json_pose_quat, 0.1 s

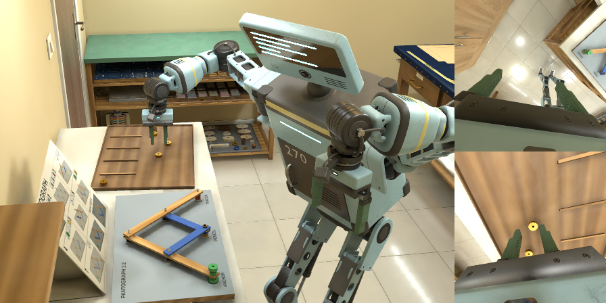R 280 -598 83, 0 0 -100, 84 -54 0, 37. L 452 418 389, 0 0 -100, 0 -100 0, 110. Base. Camera 1246 1063 1067, -54 -70 -47, -79 61 1
{"right": {"position": [0.280, -0.598, 0.083], "rotation": [0.001, -0.877, -0.480, -0.001], "gripper": 0.037}, "left": {"position": [0.452, 0.418, 0.389], "rotation": [0.000, 1.000, 0.001, 0.001], "gripper": 0.110}, "base": [0.000, 0.000, 0.000]}

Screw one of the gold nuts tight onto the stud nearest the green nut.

{"right": {"position": [0.275, -0.613, 0.060], "rotation": [0.001, -0.864, -0.503, -0.001]}}
